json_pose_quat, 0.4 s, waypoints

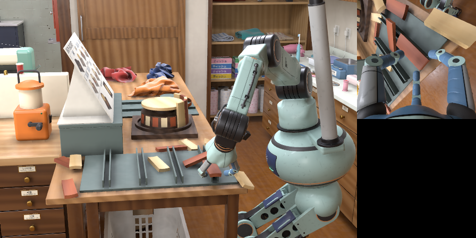R 301 404 59, 8 -66 -75, -7 75 -66, 59, tips 0 -38 147, 32 18 147, -32 18 146. Base. Camera 464 1737 633, -4 -95 -30, -100 4 0
{"arm": {"position": [0.301, 0.404, 0.059], "rotation": [0.024, -0.048, 0.934, -0.354], "gripper": 0.059, "thumb": [0.000, -0.038, 0.147], "index": [0.032, 0.018, 0.147], "middle": [-0.032, 0.018, 0.146]}, "base": [0.000, 0.000, 0.000]}

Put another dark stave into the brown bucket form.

{"arm": {"position": [0.301, 0.404, 0.055], "rotation": [0.024, -0.047, 0.934, -0.354], "gripper": 0.057, "thumb": [0.000, -0.035, 0.147], "index": [0.030, 0.017, 0.147], "middle": [-0.030, 0.017, 0.146]}}
